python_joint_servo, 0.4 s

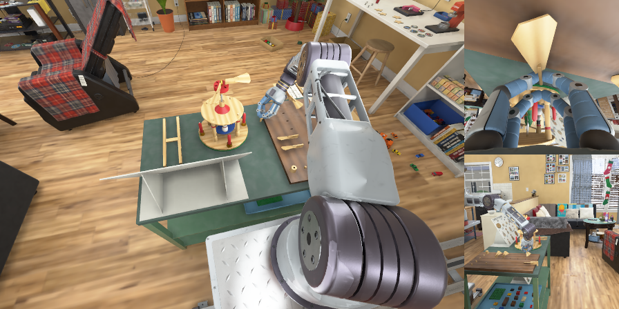R joints 21 82 44 27 82 126, 872 -130 49, -23 57 -79, -92 -38 0, 0, tips 18 -9 146, 18 7 145, -18 5 146, -18 -5 146. Torso joints 504. Base. Camera 230 174 703, 55 -13 -82, -22 -98 0
arm.servo_j([0.372, 1.437, 0.774, 0.466, 1.434, 2.193])
arm.gripper.move(0.000)
arm.move_thumb(0.018, -0.009, 0.146)
arm.move_index(0.018, 0.007, 0.145)
arm.move_middle(-0.018, 0.005, 0.146)
arm.move_ring(-0.018, -0.005, 0.146)
torso.move(0.504)
base.move(0.000, 0.000, 0.000)

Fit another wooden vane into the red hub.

arm.servo_j([0.372, 1.414, 0.795, 0.466, 1.436, 2.194])
arm.move_thumb(0.018, 0.002, 0.141)
arm.move_index(0.018, -0.010, 0.137)
arm.move_middle(-0.018, -0.016, 0.136)
arm.move_ring(-0.018, 0.015, 0.136)
